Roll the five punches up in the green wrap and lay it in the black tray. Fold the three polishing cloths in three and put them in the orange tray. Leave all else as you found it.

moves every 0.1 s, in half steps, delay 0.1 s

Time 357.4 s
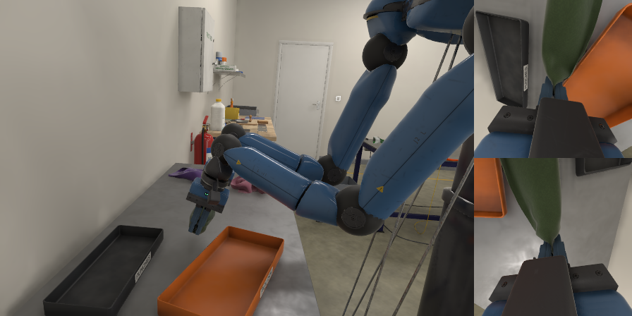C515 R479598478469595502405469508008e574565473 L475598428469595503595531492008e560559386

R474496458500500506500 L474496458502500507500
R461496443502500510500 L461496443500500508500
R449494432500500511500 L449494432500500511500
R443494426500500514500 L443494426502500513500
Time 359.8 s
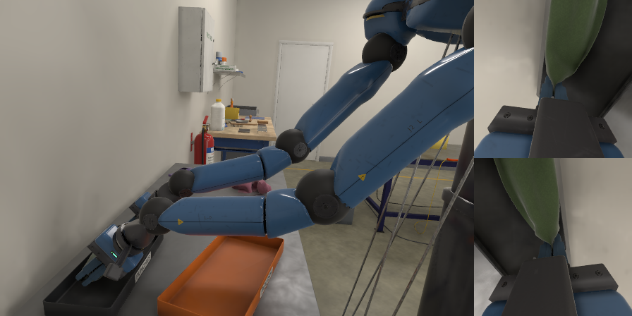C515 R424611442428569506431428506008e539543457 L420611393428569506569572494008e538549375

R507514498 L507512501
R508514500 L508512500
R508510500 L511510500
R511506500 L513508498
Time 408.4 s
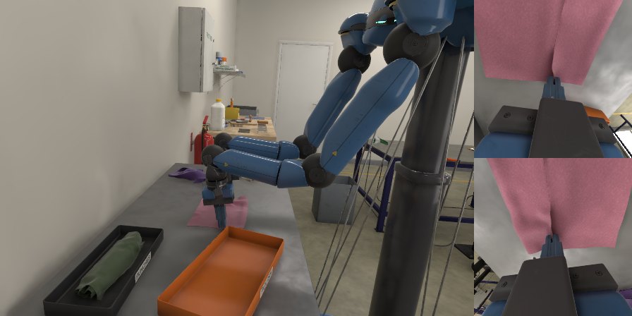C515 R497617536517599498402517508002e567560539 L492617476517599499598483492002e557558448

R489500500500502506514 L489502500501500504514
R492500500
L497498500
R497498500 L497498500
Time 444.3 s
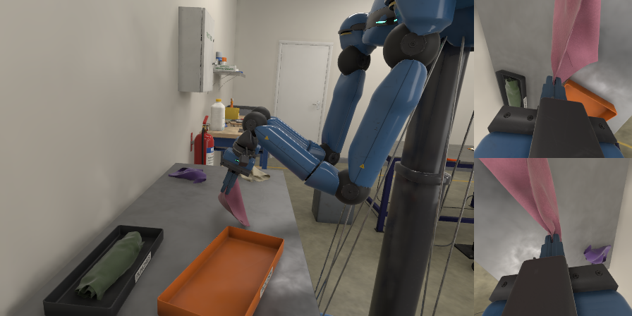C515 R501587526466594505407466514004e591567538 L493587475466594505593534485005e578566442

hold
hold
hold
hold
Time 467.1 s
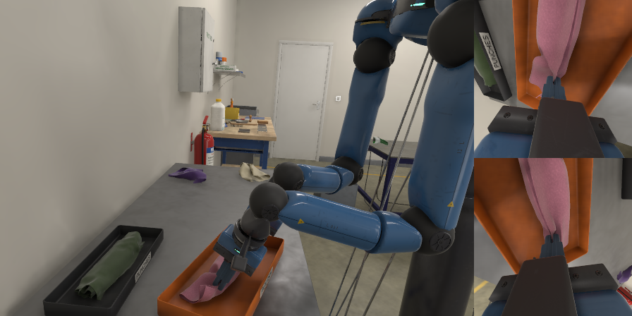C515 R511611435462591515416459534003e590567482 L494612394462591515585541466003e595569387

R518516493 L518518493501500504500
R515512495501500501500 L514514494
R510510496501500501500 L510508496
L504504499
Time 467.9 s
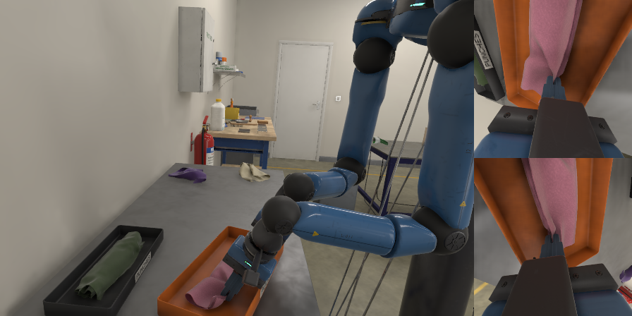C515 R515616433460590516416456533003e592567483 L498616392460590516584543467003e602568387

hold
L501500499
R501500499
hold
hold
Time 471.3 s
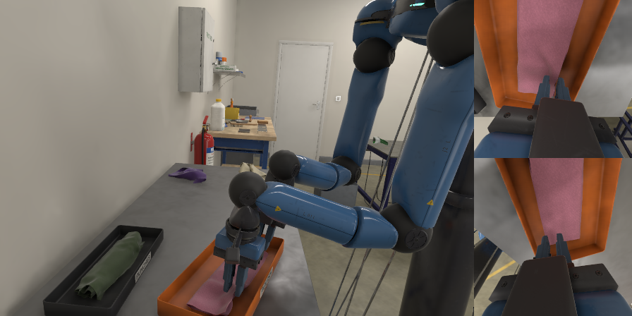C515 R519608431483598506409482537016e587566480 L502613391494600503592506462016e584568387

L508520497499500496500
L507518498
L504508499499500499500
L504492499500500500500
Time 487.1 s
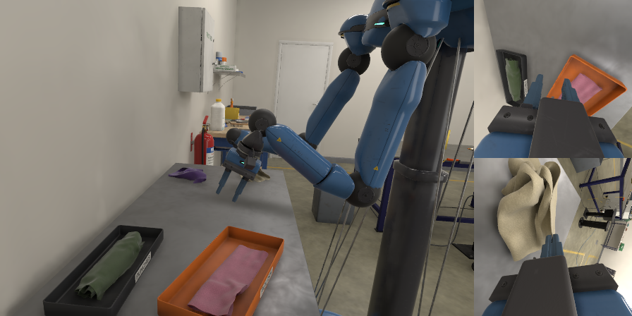C515 R530603613553571546554430546002e574561559 L494582453463593505592537488040e585568441

R498490482496488516500
R498490476495484520500 L500498503504500501500
R498488473493482524500 L497498503504500501500
R497484469492480526500 L497498503504500501500
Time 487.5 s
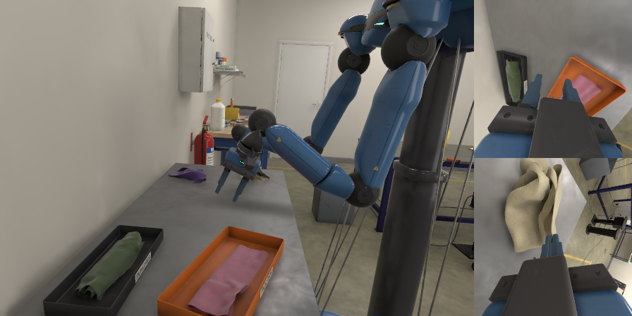C515 R529601608538579548558440554002e584565554 L494582454463592508592538489044e585568441

R494482466492478526500 L499496504506500500500
R494480463493476527500 L497496506507500501500
R495478462493476527500 L497498506507500501500
R495478462493476524500 L499498507507500501500
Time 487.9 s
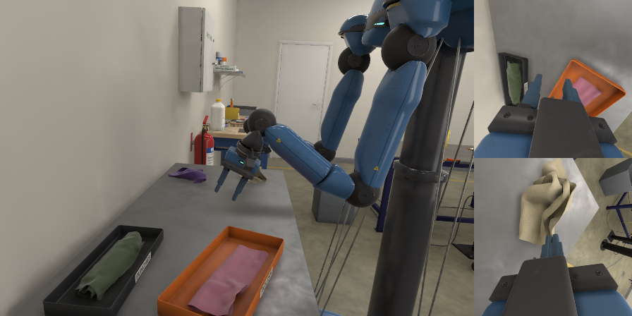C515 R528597600512587548558455567002e596568550 L493582455462592512591539490044e585568441

R494478463495474520500 L497496506507500501500
R492478465496474516500 L496496507507500501500
R492478465496476513500 L496498507504500501500
R491478466497476509500 L494498506504500501500
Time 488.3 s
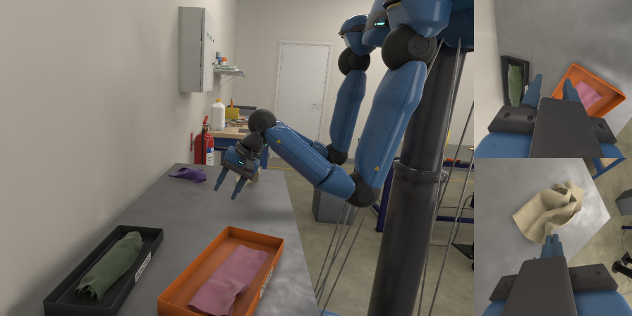C515 R526592592491589545550465579002e605568547 L493581457461591516591540492044e584568440

R491478466499474504500 L494496506507502501500
R489478468499474504500 L494496506509502503500
R488478466499472504500 L496496507507502501500
R485476466499470501500 L495496509507504501500
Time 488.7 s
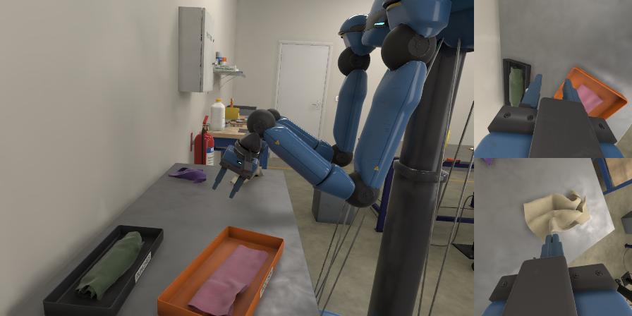C515 R524588586480589542537468587002e607569547 L492580458460589521591542493044e584567440

R484476465499470501500 L492494509509504503500
R479476464499470501500 L493494507509504503500
R478476465499468501500 L493494507509504503500
R478474465500468503500 L492494509509504503500
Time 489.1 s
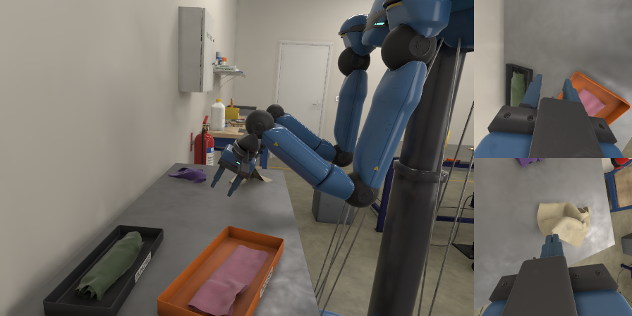C515 R520582577469589534514469594002e607569547 L490579460460587528590544493044e583567440

R478472465500468503500 L492494509509506503500
R477472464499466501500 L493494510510506501500
R478470465499468501500 L492494511510506501500
R477470467500470503500 L490494510509506503500
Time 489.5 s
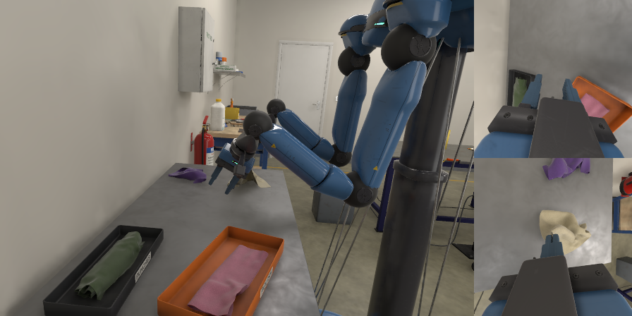C515 R515576569460588525491469595002e604568547 L488578462460584535589545493044e581567440

R475470468500470506500 L490494510510504504500
R475468468501468504500 L492494511511504503500
R474464469504468504500 L492494511510506501500
R473462471506470506500 L490492510511506503500
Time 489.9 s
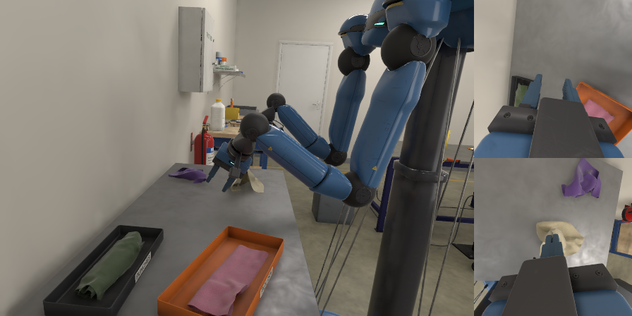C515 R510570563453587517473468591002e600568547 L486577464460581542588547493044e581567439

R470460471507470507500 L489494512511506503500
R467458471510470507500 L490494513511506503500
R466456472514470508500 L490494513513508501500
R464456474516470510500 L490494513513508501500
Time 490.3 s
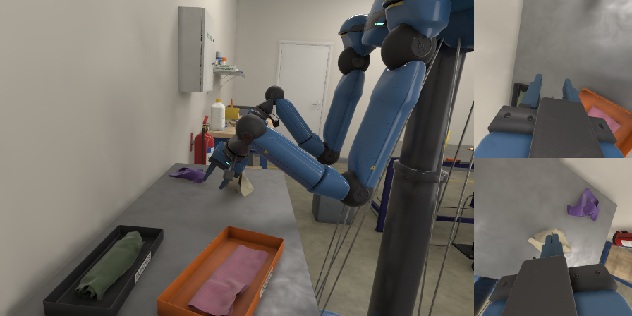C515 R504561557446584511455461580002e593567547 L484576467461577551587549493044e579567439

R463456475516470510500 L489492514513506504500
R463456475514472508500 L490492516513506504500
R464454477517474508500 L490494516513508501500
R463456478517474508500 L490494516513508501500
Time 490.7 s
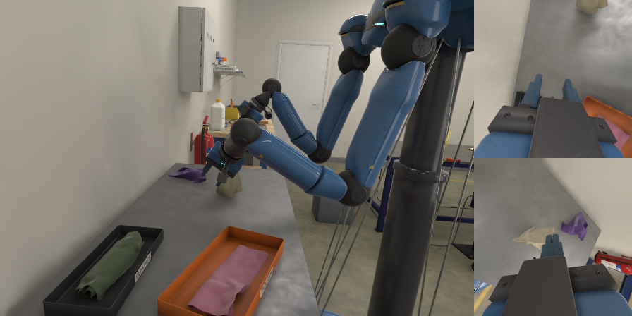C515 R495552551439579508442449563002e584565547 L482574470462570560585552493044e577566438

R461458480516476507500 L489494517513508501500
R461456482516478507500 L490494519514508503500
R460454481519478507500 L489494520514508503500
R457452481519478507500 L488494524514508503500
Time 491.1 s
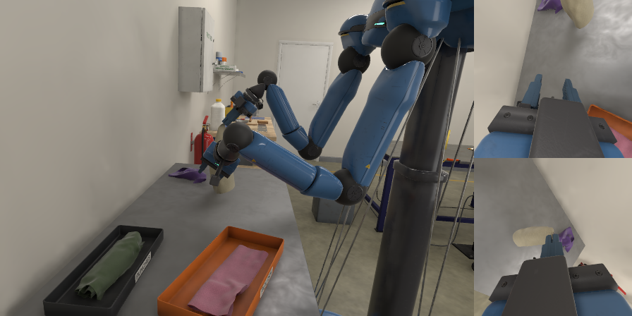C515 R487542547434575506435439545002e574562545 L480573474466564569584553493044e574565438

R453448483520478508500 L488494527514510503500
R452450484521480507500 L488494527514510503500
R454452484521482507500 L488494527514510503500
R460456487519482507500 L491494524514508503500
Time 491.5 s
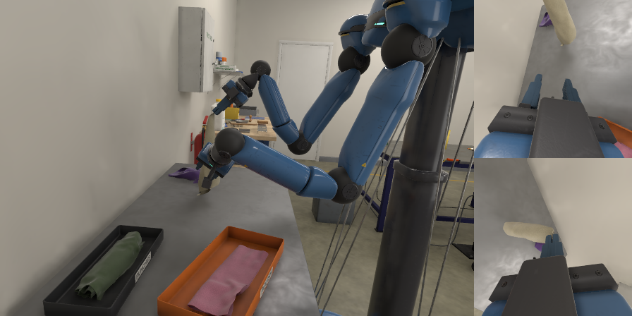C515 R477531543430571506432431523002e562556543 L477572479470555578583555493044e570564438

R466462489516486507500 L493494521511506503500
R476474493511490505500 L496496516507504501500
R484482496509494503500 L497498509504504501500
R493490499504496501500 L499498504
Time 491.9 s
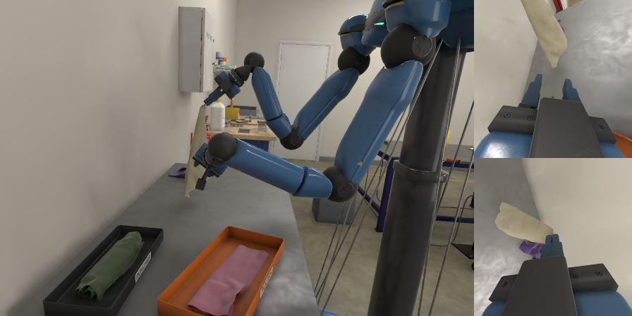C515 R469523540426567506433426508002e555552541 L475571484473548584582557493044e568563438

R499496499
hold
hold
hold
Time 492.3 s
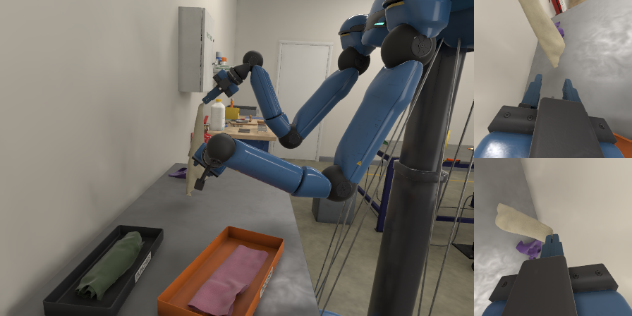C515 R468522540426567506434425505002e554551541 L475571485474547584582557493044e567563438

hold
hold
hold
hold
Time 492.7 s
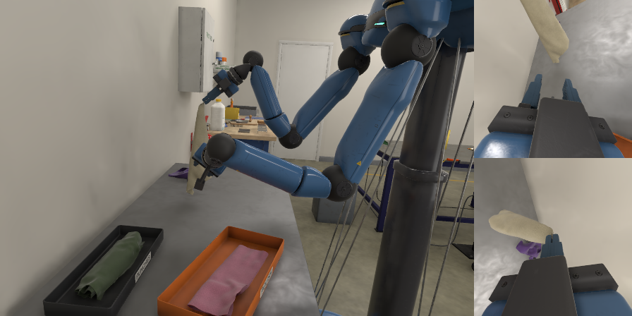C515 R468522540426567506434425505002e554551541 L475571485474547584582557493044e567563438

hold
hold
hold
hold
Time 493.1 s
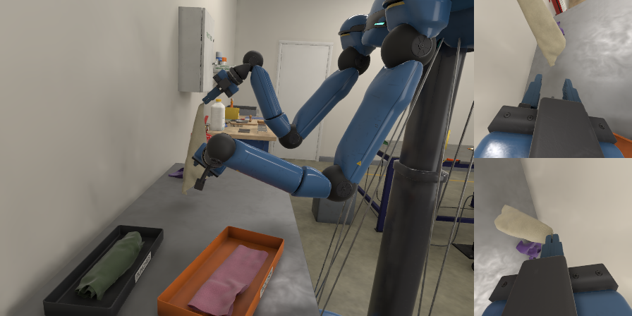C515 R468522540426567506434425505002e554551541 L475571485474547584582557493044e567563438

hold
hold
hold
hold
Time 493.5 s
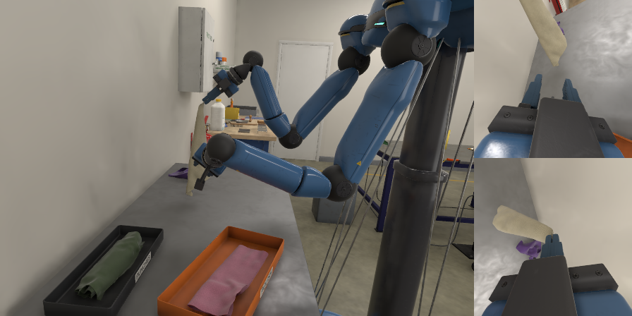C515 R468522540426567506434425505002e554551541 L475571485474547584582557493044e567563438

hold
hold
hold
hold
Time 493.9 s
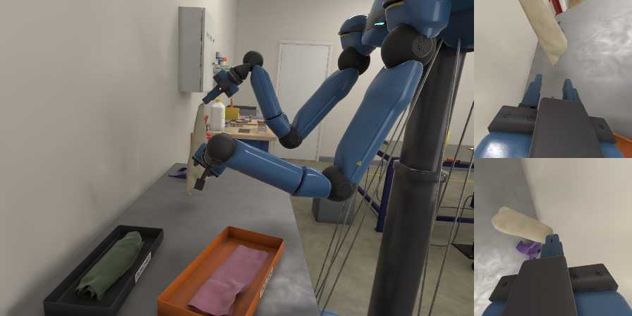C515 R468522540426567506434425505002e554551541 L475571485474547584582557493044e567563438

hold
hold
hold
hold
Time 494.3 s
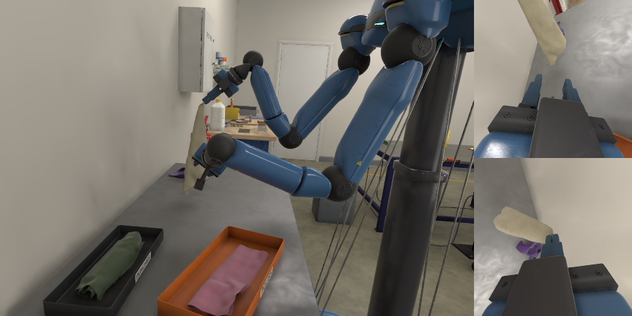C515 R468522540426567506434425505002e554551541 L475571485474547584582557493044e567563438

hold
hold
hold
hold
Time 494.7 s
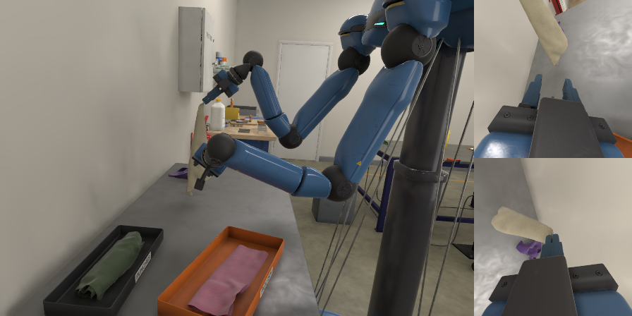C515 R468522540426567506434425505002e554551541 L475571485474547584582557493044e567563438

hold
hold
hold
hold
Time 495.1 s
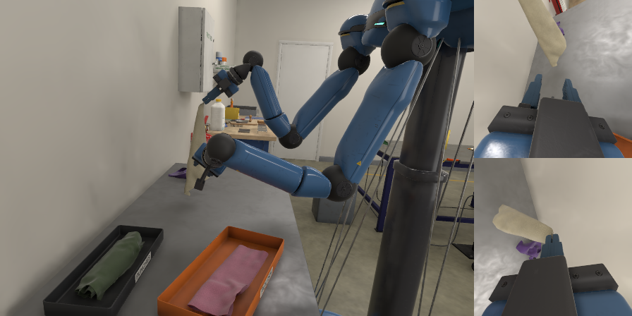C515 R468522540426567506434425505002e554551541 L475571485474547584582557493044e567563438

hold
hold
hold
hold
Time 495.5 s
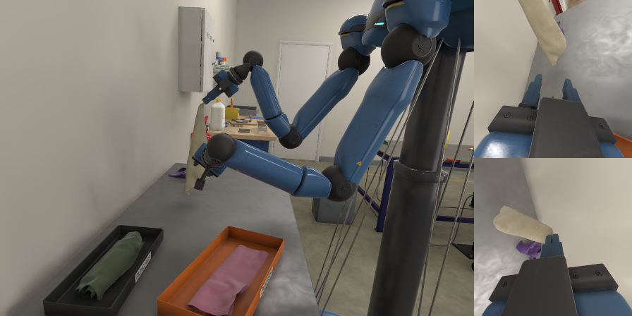C515 R468522540426567506434425505002e554551541 L475571485474547584582557493044e567563438

hold
hold
hold
hold
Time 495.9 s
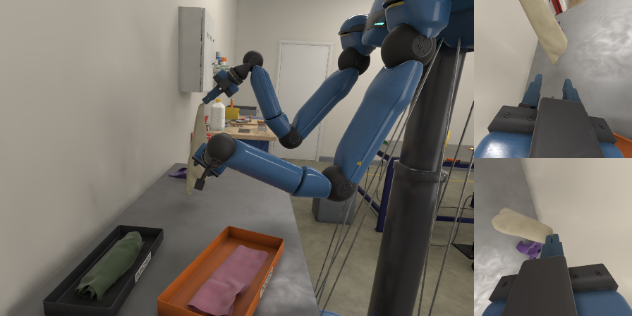C515 R468522540426567506434425505002e554551541 L475571485474547584582557493044e567563438

hold
hold
hold
hold
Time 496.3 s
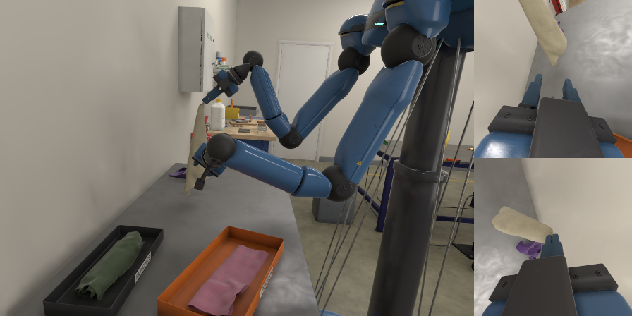C515 R468522540426567506434425505002e554551541 L475571485474547584582557493044e567563438

hold
hold
hold
hold
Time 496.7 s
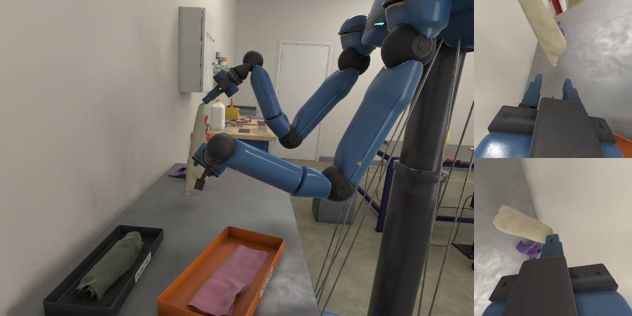C515 R468522540426567506434425505002e554551541 L475571485474547584582557493044e567563438

hold
hold
hold
hold
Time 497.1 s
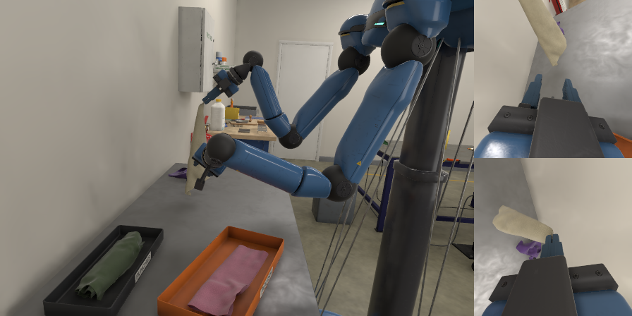C515 R468522540426567506434425505002e554551541 L475571485474547584582557493044e567563438

hold
hold
hold
hold
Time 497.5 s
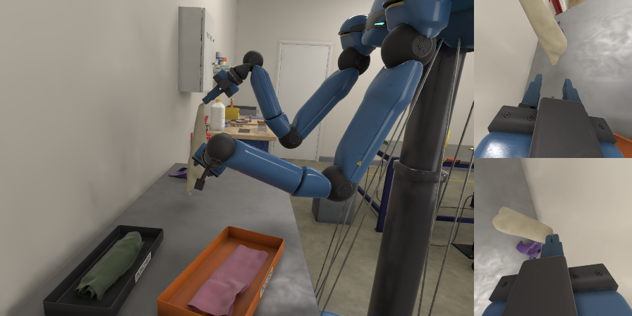C515 R468522540426567506434425505002e554551541 L475571485474547584582557493044e567563438

hold
hold
hold
hold
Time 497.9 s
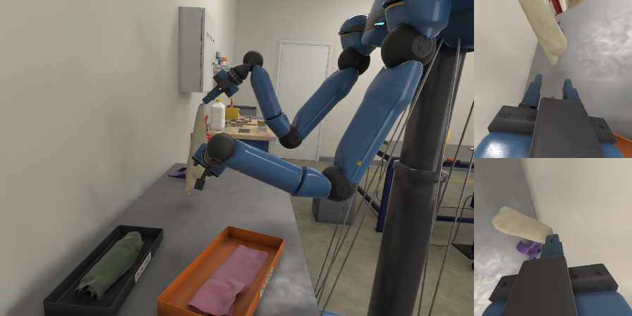C515 R468522540426567506434425505002e554551541 L475571485474547584582557493044e567563438

hold
hold
R500500500500498500500
R501500499501496501500
R501500499503492503500
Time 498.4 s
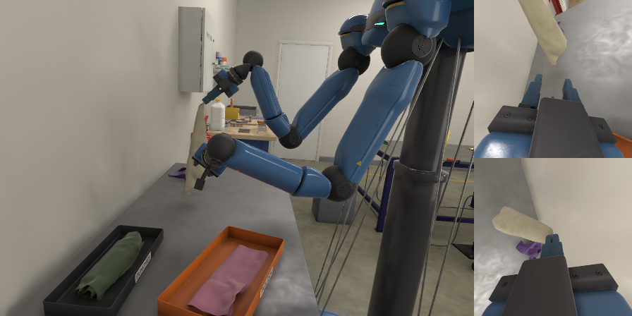C515 R468522540426567506434425505002e554551541 L475571485474547584582557493044e567563438

R501498499503488503500
R501498499504486504500
R501498499504482504500
R501500499506480506500
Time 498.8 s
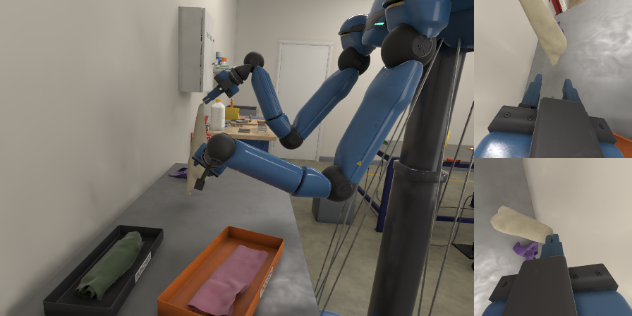C515 R468522540424565501435424496002e555552543 L475571485474547584582557493044e567563438

R503500497507476507500
R504500496507474507500
R504498496507472507500
R503500494509470505500
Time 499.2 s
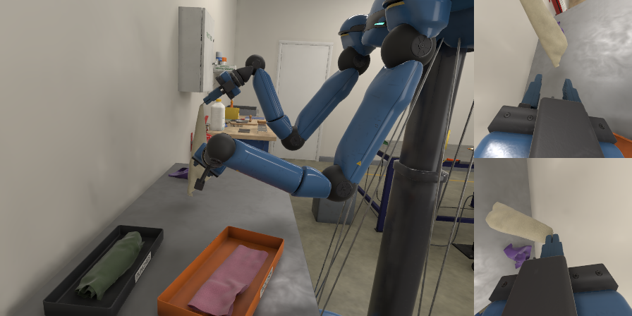C515 R469522539422561490441421481002e558554546 L475571485474547584582557493044e567563438

R501500496510468507500
R504500496509468508500
R506500494509466508500
R504500496509466508500
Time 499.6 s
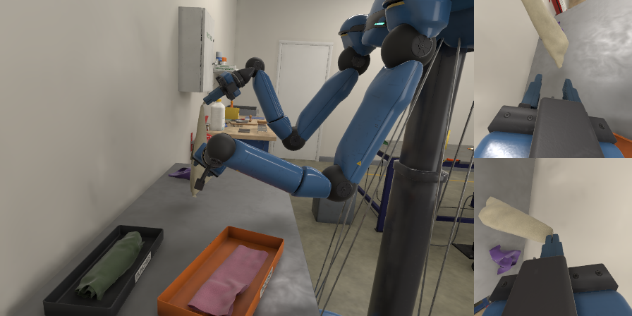C515 R469523538422559477450421465002e559555549 L475571485474547584582557493044e567563438

R504500496510466510500
R507500496510464510500
R507500496510464507500
R507500496510466507500
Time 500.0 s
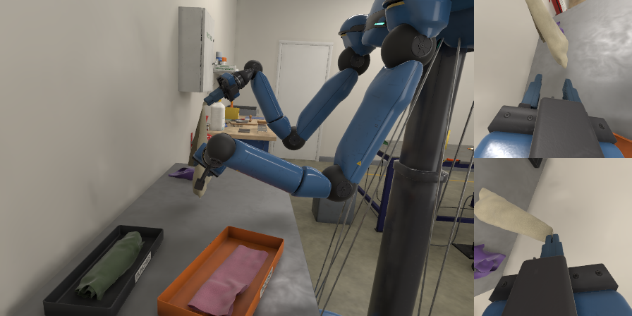C515 R470523537427556461467421448002e559555553 L475571485474547584582557493044e567563438

R507500496510466510500
R506500497509466508500
R507500496509468508500
R507500496509470508500
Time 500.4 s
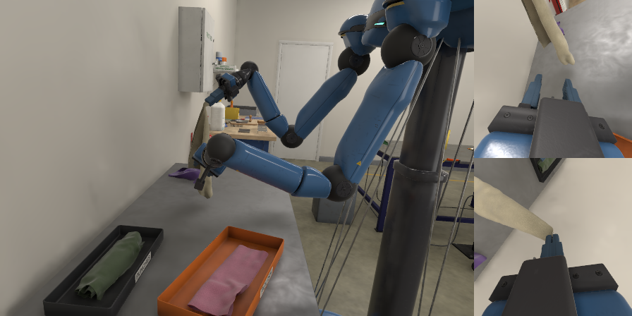C515 R471523536436555447487424436002e558553557 L475571485474547584582557493044e567563438

R507502496507472507500
R506500497509474505500
R506500500509476505500
R504500499506478506500
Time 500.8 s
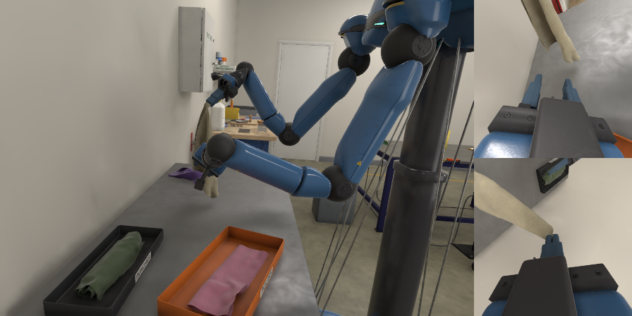C515 R473523535446556437508429430002e555551560 L475571485474547584582557493044e567563438

R506502497504480504500
R504500499504484504500
R503500500504488504500
R503500500503492503500
